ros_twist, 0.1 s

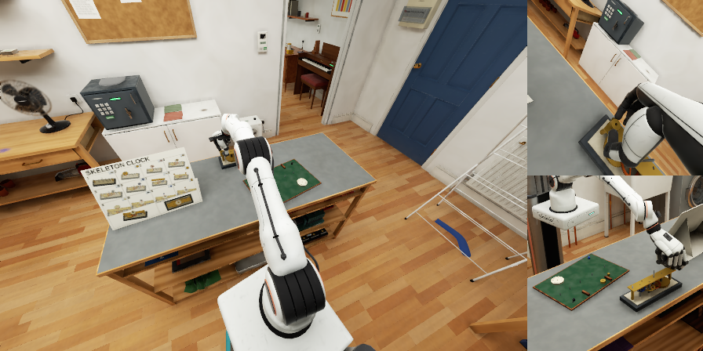R 895 -119 89, 0 -1 -100, 99 13 0, 13, tips 24 43 154, 25 91 156, 9 62 105, -14 57 94, -31 55 84. Camera 12 114 783, 60 -36 -72, -52 -86 0

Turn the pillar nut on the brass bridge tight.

twist: {linear: {x: -0.036, y: 0.035, z: -0.002}, angular: {x: 0.00, y: 0.00, z: 0.00}}
gripper: {position: 0.012}
thumb: {thumb_x: 0.000, thumb_y: 0.000, thumb_z: 0.000}
index: {index_x: 0.000, index_y: 0.000, index_z: 0.000}
middle: {middle_x: 0.000, middle_y: 0.000, middle_z: 0.000}
ring: {ring_x: 0.000, ring_y: 0.000, ring_z: 0.000}
little: {little_x: 0.000, little_y: 0.000, little_z: 0.000}
